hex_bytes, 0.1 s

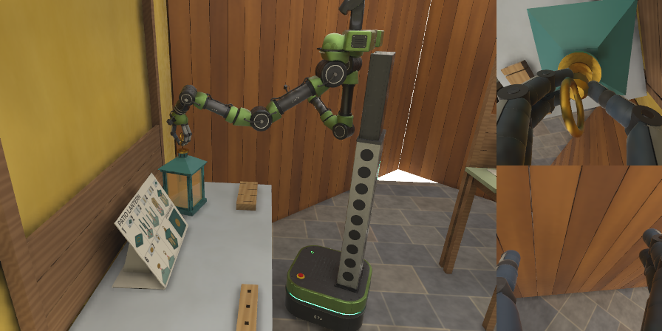R 233 477 2354, -37 37 85, 80 -33 50, 126, tips 0 -75 146, 12 74 147, -12 74 147. L -306 531 1598, 8 100 -4, -87 9 48, 13, tips 0 15 144, 12 -14 146, -12 -15 146. Base. Camera 875, 1 37 93, 100 -2 0

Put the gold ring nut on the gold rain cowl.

800800800800800800000800800800800800800800800800801800819800800800FFF800800800800800800800800800800800800
